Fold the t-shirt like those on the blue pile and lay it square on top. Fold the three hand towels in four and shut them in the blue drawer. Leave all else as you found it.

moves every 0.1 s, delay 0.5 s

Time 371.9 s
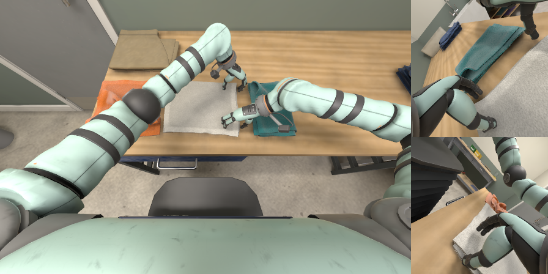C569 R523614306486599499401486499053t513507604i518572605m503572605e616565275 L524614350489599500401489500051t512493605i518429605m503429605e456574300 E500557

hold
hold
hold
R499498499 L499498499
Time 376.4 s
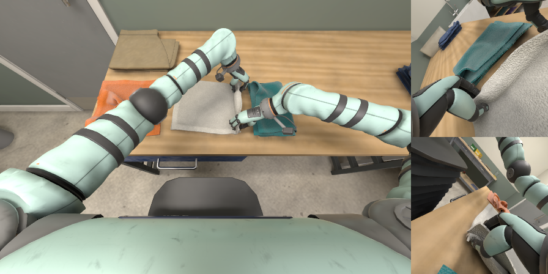C569 R528617306486599500401486500003t514536602i517552605m503551604e618565271 L529617350490599499401490500002t514466602i518451604m504451604e461573299 E500557

R498494499m502488494 L497494499
R497490499t505531480i499474487 L496489498i499525487m500511495
R496488499 L496487498
R496487499 L496487498t505467479
R496487499i498474487 L496487498t505466479i499525487
R496488498 L496488499
Rm500488494 L497492499
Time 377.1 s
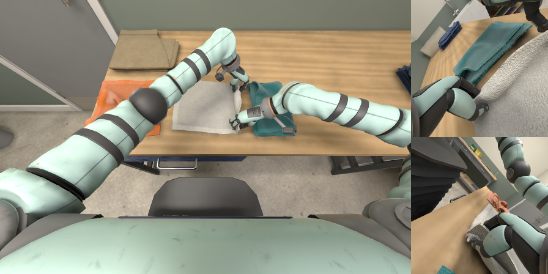C569 R528616306486599500401486500003t513535602i517551605m503550604e618565271 L528616350490599499401490500002t514466603i518451605m504452604e461573299 E500557

R499497499t504532480 Lm502511494
Li498526486
hold
Rm500487494
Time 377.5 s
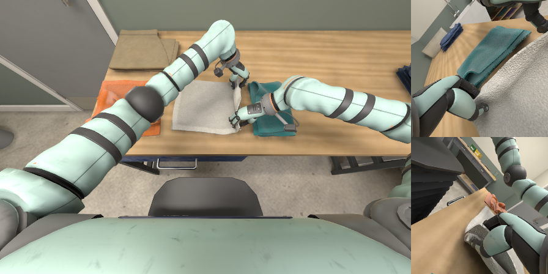C569 R526611306486599500401486500003t515535602i518551605m504550604e618562273 L527611350490599500401490500002t513466603i517451605m502452604e459572300 E500557

hold
Lt504465478
R497497499i498473486 L496496499
R494494499500500499500 L493493499500500499500
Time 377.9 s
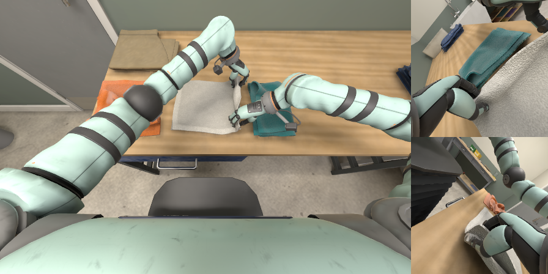C569 R526610306486599500401486500003t514535602i518551605m504550605e618562273 L527610350490599499401490500002t514466603i518451605m504452604e458572300 E500557

R491492499500500498500 L491492499500500498500
R489490500500500498500 L488491499500500498500
R487489500501500497500 L486488499500500497500
R486487500501500497500 L485486499501500496500
R484486500500500497500 L483486499501500496500
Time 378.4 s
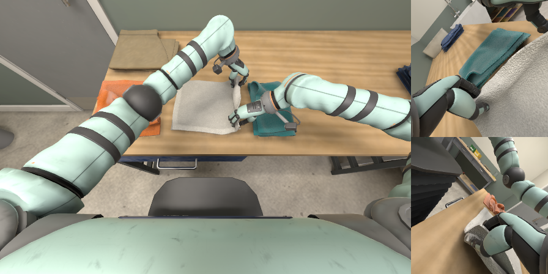C569 R525609306486599500401486500002t514535602i518551605m504550605e618562273 L526609350490599499401490500002t515466603i518451605m505452604e458572300 E500557

R483486500500500497500 L482485499500500496500
R483485500500500496500 L482485500500500496500e482499503
R483485500500500496500 L483485500500500495500e481498502
R483486501500500496500t504533479 L483486500499500495500
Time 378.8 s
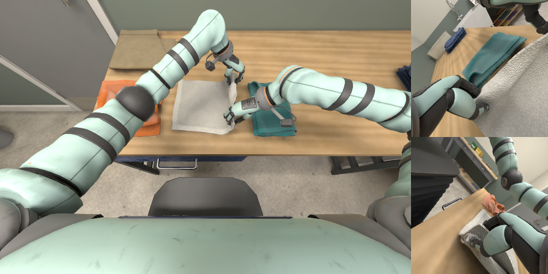C569 R521605307490600500400490500002t514535603i518551605m504550605e615560278 L521605350494600500400494500002t515466603i519451605m505452604e452574301 E500557

R483488500500500496500 L483488499499500495500m499512494
R482489500500500496500 L482490499500500494500
R481490501500500496500 L481491500500500494500
R481493501500500496500 L481493500500500495500
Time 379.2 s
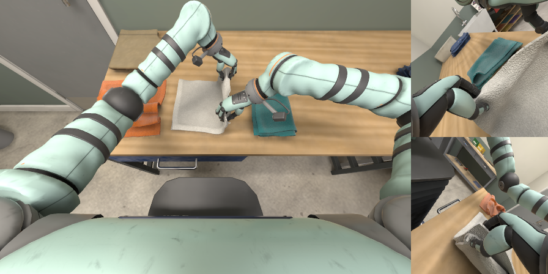C569 R514599307496600500400496500003t514535603i518551605m504550605e609557286 L514599350500600501400500500002t515466603i519451605m505452604e444575301 E500557

R480495500500500496500 L480495500500500495500
R479497500500500496500 L479497500500500495500
R479499501501500496500 L479500499500500495500
R480502500501499496500 L479502499500500495500
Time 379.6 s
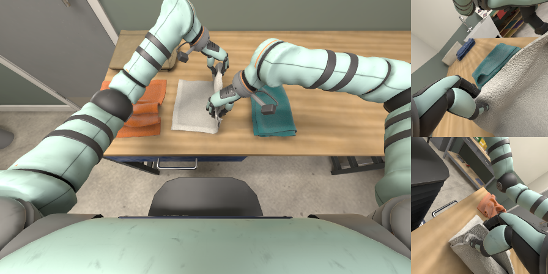C569 R507595308502600500400502500003t514535603i518551605m504549605e601553293 L507595351509600500400509499002t514466603i518451605m504452605e436576301 E500557

R481504500500500496500 L480504500500500495500
R481505501500500496500 L482505500500500494500
R482506501501500496500 L483507500500500494500
R484508501501500496500 L484508500500500494500
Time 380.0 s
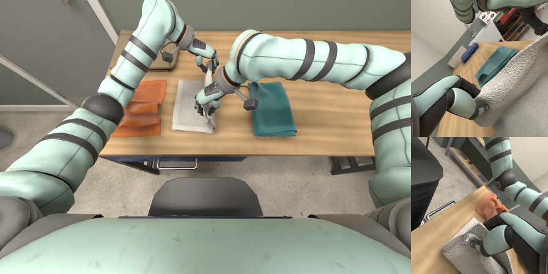C569 R498594309508600500400508500003t514535603i518551605m504549605e591551300 L498593351516599501401516499001t514466603i518450605m504452605e429579299 E500557

R485509501500500496500 L485509500500500494500
R486510501500500495500 L486510500500500494500
R487510501500500495500 L487511500500500494500
R488511500500500496500 L488511500500500495500i497528485
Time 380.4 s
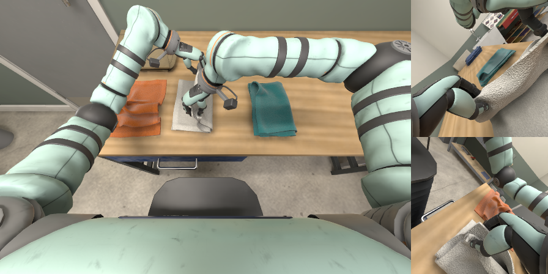C569 R490596310515599500401515500003t514535603i518551605m504549605e580550305 L490596351525597501403525499001t514465603i518450605m504452605e423583295 E500557

R490511500501500497500t504534478 L489510499500500495500
R491509501501500497500 L491509499500500496500
R492508500500500497500 L492508499500500497500
R494507499500500498500 L494507500500500497500
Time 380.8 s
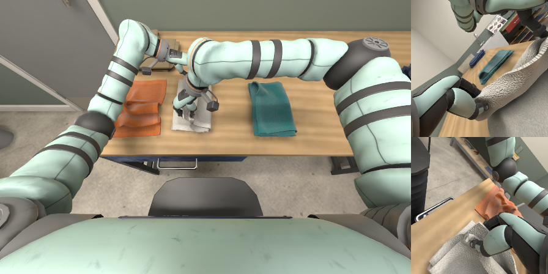C569 R484601310522598500402522500003t514534603i518550605m504549605e570550308 L484601352534594501406534499001t514465603i518450606m504452605e419588291 E500557

R496505500501500498500m500488494 L495505500500500497500
R498502500 Lm501513493
hold
hold
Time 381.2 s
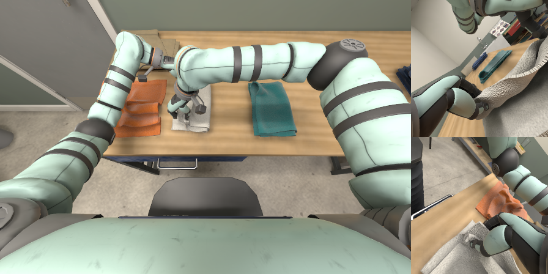C569 R479606311527596500404527500003t514534603i518550605m504549605e563551309 L479606352540591500409540499001t514465603i518450606m504452605e418591288 E500557

Lt504466478m498513493
hold
L501499499
R501498499 L502499499
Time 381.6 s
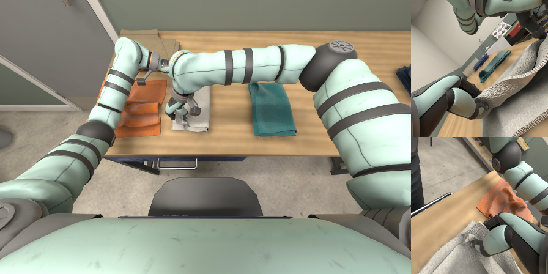C569 R477608311530595501405530500003t514534603i518550605m505549605e559552309 L478608352543590500410543499001t515465603i519450606m505451605e418593287 E500557

R502498499
hold
hold
hold
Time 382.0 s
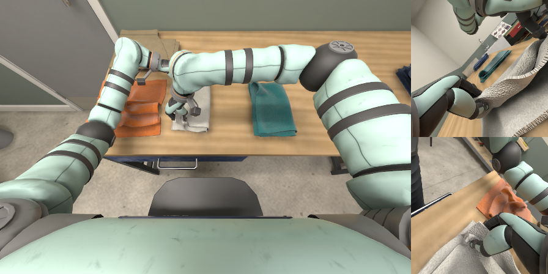C569 R477608311530596501404530500003t515534603i518550605m505549605e559552309 L478608352543590500410543499001t515465603i519450606m506451605e418593287 E500557

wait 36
R500499498
R499500498500500501500 L499500499500500501500
R498502499 L497502499
R497503499499500502500 L496503499500500502500
R497504499499500503500 L496503499500500503500
R497503499 L496502499
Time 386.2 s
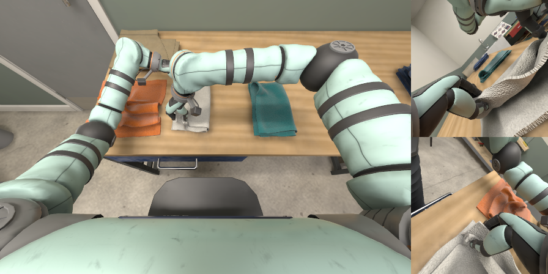C569 R478608311530596501404530500003t515534603i518550605m505549605e559552309 L478608352543590500410543499001t515465603i519450606m506451605e418593287 E500557

R497502499501500502500 L497502499500500502500
L498501499
Ri498474486
R501499499
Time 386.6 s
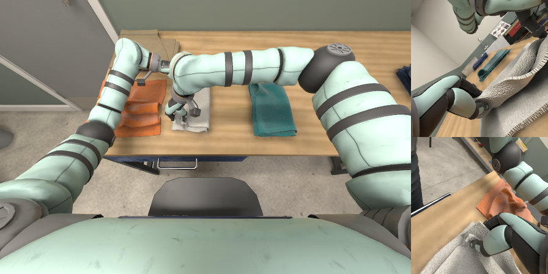C569 R476610311528596500404528500003t515534603i518550605m505549605e559554308 L477610352542591500409542499001t515465603i519450606m506451605e417593287 E500557

hold
Rt504532480i498475488
Rt502526486i498480491m499491495 Lt502474486i498522490m499510495
Rt501523489i499482492m499492496 Lt499492496i499510496m498503498
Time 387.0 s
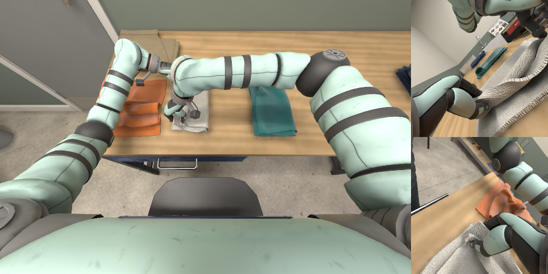C569 R475611311525597500403525500003t515534603i518550605m505549605e559556308 L475611352539592500408539499001t515465603i519450606m506451605e417593286 E500557

Rt500516493i498487495m499495498 L501498499t498507501i499499499m498497500
Rt498503498i496497498m500499499 Lt498509501i500498499m498496500
Rt497495500i495504500m500502500 Lt498509501
Rt499493501i498504500m500503500 Lt499506501i500498500m500498500
Rt499494501 Lt500502500i500499500
Rt500493501i499504501m500503500 L501498499501501500500t500502500i500497500m500497500
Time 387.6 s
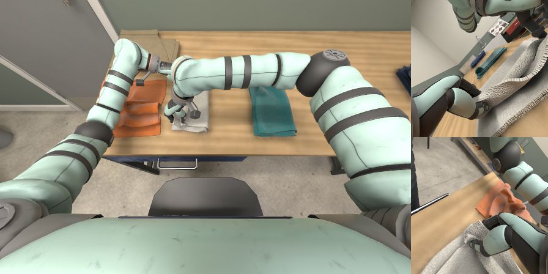C569 R475611311525597500403525500003t515533604i523548605m503550605e559556308 L475611352539592500408539499003t514466603i518450606m504451605e417592287 E500557

R501498499t500494500i500505500m500505500 Lt500502500i500496500m500496500
Rt500496500i500504500m500504500 L501498499500500500500
hold
Rt500499500i500502500m500502500 Lt500503500i500497500m500498500
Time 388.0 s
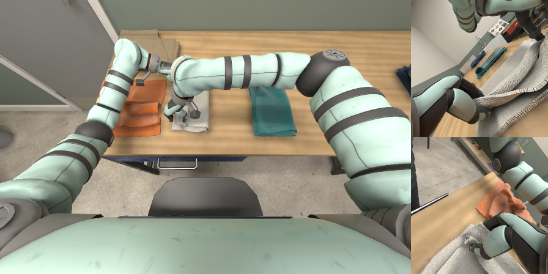C569 R475611311525597500403525500011t513528604i518552605m503552605e559556308 L475611353539592500408539499015t512475605i518448605m503447605e417592287 E500557

Rt500496500i500504500m500504500 Lt501505500i500496500m500496500
R501498499
hold
Lt500501500
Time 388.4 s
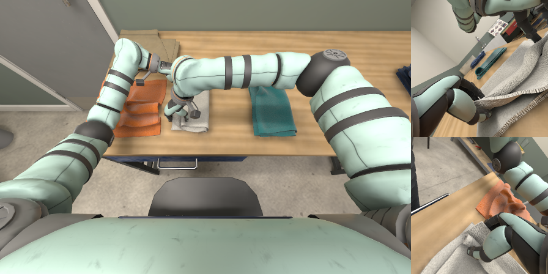C569 R475611311525597500403525500022t512522605i518556605m503556605e559556308 L475611353539592500408539500021t512477605i518444605m503443605e417592287 E500557

hold
Rt501498500i500502500m500502500 Lt500502500i500497500m500497500
Rt501495500i500505500m500505500 L501498499t500504500i500495500m500495500
Ri500504500 Lt500504500m500496500
Rt500497500
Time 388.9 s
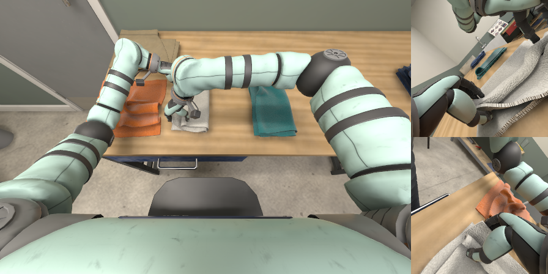C569 R475611311525597500403525500029t512518604i518560605m503560605e559556308 L475611353539592500408539500029t513482605i518440605m503440605e417592287 E500557

hold
hold
Rt500498500i500502500m500502500 Lt500503500i500498500m500498500
R502498499499499500500t500495500i500505500m500504500 Lt500505500i500496500m500496500
L501498499m500496500
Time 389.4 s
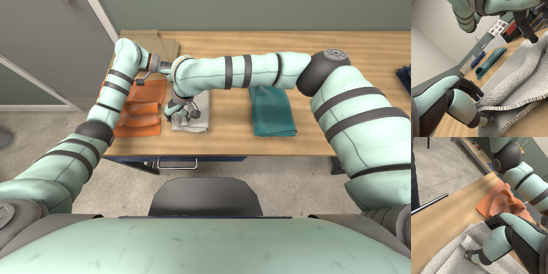C569 R475611311525597500403525500037t513514604i518564605m503565605e559556308 L475611353539592500408539500037t513485605i518435605m503435605e417592287 E500557

R501499499500500500500t500497500i500503500
hold
hold
Rt500498500i500502500m500502500 Lt500502500i500498500m500498500
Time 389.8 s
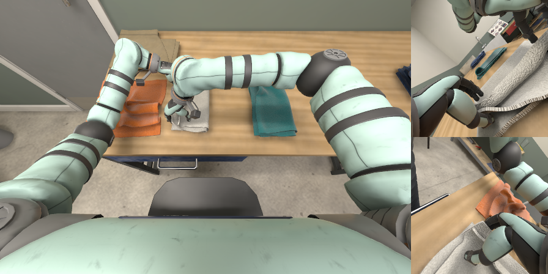C569 R475611311525597500403525500040t513513605i518565605m503566605e559556308 L475611353539592500408539500040t513487605i518434605m503434605e417592287 E500557

R501498499t500497500 Li500497500m500497500
Ri500502500m500502500 Lt500502500
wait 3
R495498499500501501500 L495498499500499500500
R490497499501503502500 L489497498500497501500
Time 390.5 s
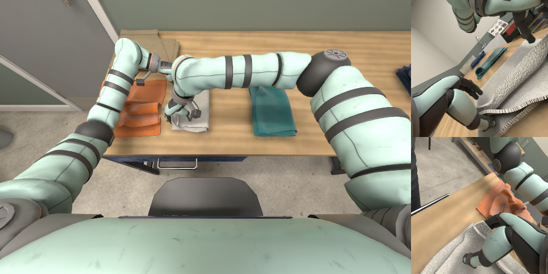C569 R476611311525597500403525499049t513509605i518570605m503570605e560556308 L475611353539592500408539500049t513492605i518430605m503430605e417592287 E500557

R485494499501504503500 L482497498500496502500
R482491498501505504500 L478495498500495502500
R483486498501506504500 L478491497500494502500e488500494
R488480498501506504500 L479487496499494502500e487499494
R493476496501506505500 L480483495499494503500
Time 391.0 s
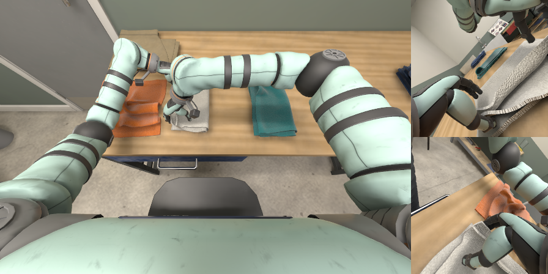C569 R474611311524597499403524500051t513507605i518571605m503571605e559556308 L474611353539592501408539499051t512492605i518428605m503428605e416592286 E500557

R498474496501506505500 L482480495500494503500
R504474497501506504500 L483478494500494502500
R508475497501507504500 L484478493499494502500
R511477497501506504500 L485478492499494503500
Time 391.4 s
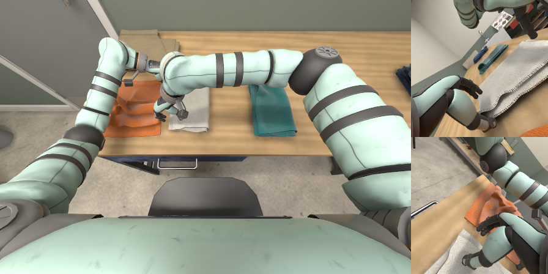C568 R467606311519598499402519509052t513507605i518571605m503571605e555555308 L464608352536593503407536491051t513492605i518428605m503428605e410593283 E500557

R515479497501506504500 L485478491499494503500
R519480498501506504500 L485478491499494502500
R520481499500506504500 L486478491500494502500
R521483499500506504500 L487479490500494502500
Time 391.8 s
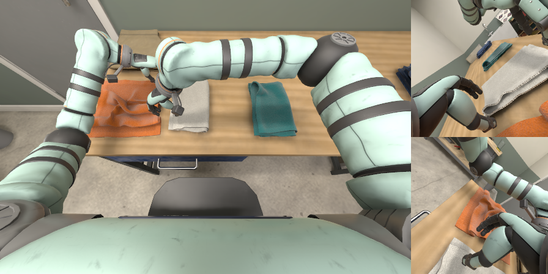C569 R466596310512599499402512518052t513507605i518571605m503571605e556549309 L455600350532595506407532482051t513492605i518428605m503428605e402590280 E500557

R521485499501506504500 L488481491499495502500
R518488499501504503500 L490485493499496502500e492493497
R513491498500503502500 L493489494500497501500
R507495499 L497493496
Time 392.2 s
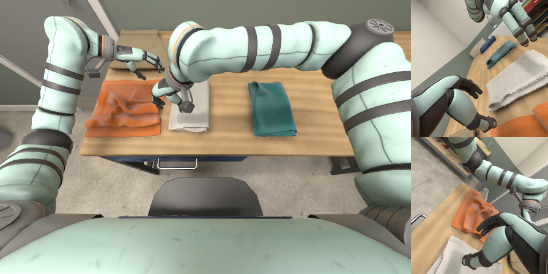C569 R472587309505600500404505528052t513507605i518571605m503571605e565544309 L448591347527596508408528472051t513492605i518428605m503428605e394586277 E500557

hold
hold
hold
R501496498 L501496499e498492501
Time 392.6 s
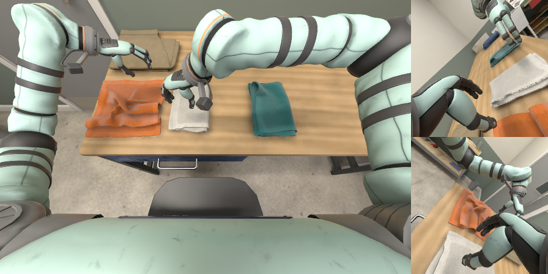C568 R480581310500600501406500535052t513507605i518571605m503571605e575541307 L443584344524597509410526465051t513492605i518428605m503428605e388582275 E500557

R501488498e500488497 L501488498e492477498
R501480498501500500500e500476493 L501479498e490463496
R501474497e500469491 L500473497e492458496
R501472497e500468491 L500471497e495460497
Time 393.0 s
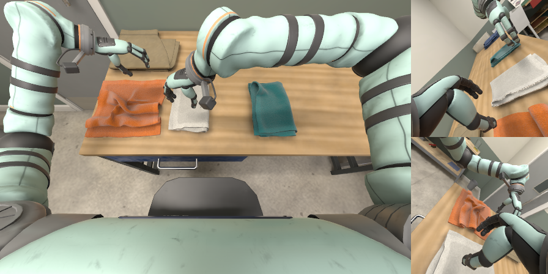C569 R481581310499600500407499536052t513507605i518571605m503571605e577541307 L442583343524597510410526465051t513492605i518428605m503428605e387581274 E500557

R501476499e500473492 L501476499e499467498
R501481501e500478493 L502481501e502472498
R501482501e500478493 L501482501e502473498
R501482500e500479493 L501482500e502475498
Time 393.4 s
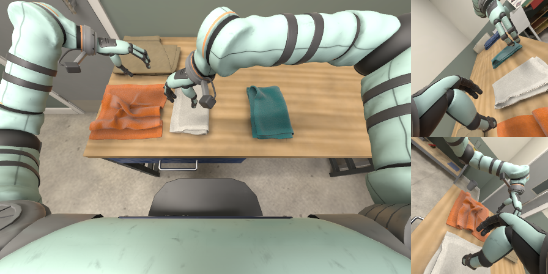C567 R481580312500600501407499536052t513507605i518571605m503571605e577540308 L442582346524597510410526465051t513492605i518428605m503428605e383578275 E500557

R501488499e500484494 L501488499e503479498
R501495499499500500500e500493497 L501496499500500501500e502489499
hold
R501500500
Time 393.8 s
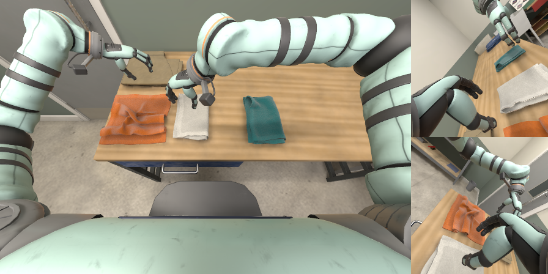C564 R481581318500600501407499536052t513507605i518571605m503571605e577538310 L442583351524597510410526465051t513492605i518428605m503428605e382573279 E500557

hold
hold
B500501500
B499507500
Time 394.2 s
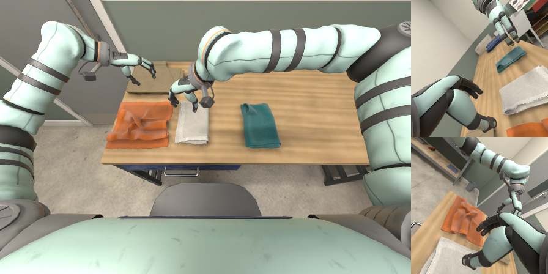C563 R481585322500600500407500536052t513507605i518571605m503571605e577538311 L442587355523597509410525465051t513492605i518428605m503428605e382571282 E500557

B497517500
B495529500
B493539500
B491548500
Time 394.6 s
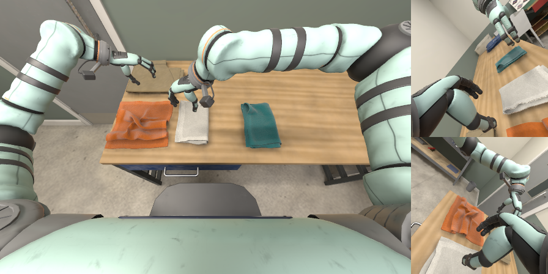C563 R481584321500600500407500536052t513507605i518571605m503571605e577538310 L442587355523597509410525465051t513492605i518428605m503428605e382571281 E500557

B490555500
B489559500
B489562500
B489562500
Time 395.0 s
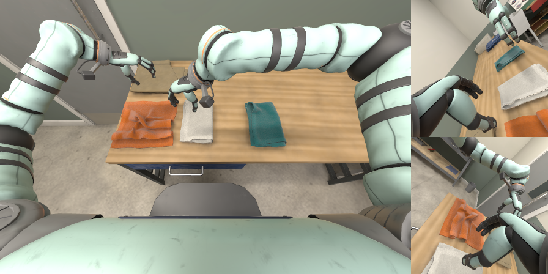C563 R480584321499600500407499536052t513507605i518571605m503571605e577538311 L441586354522597509410524465051t513492605i518428605m503428605e382571281 E500557

B489560500
B490556501
B491551501
B493542500
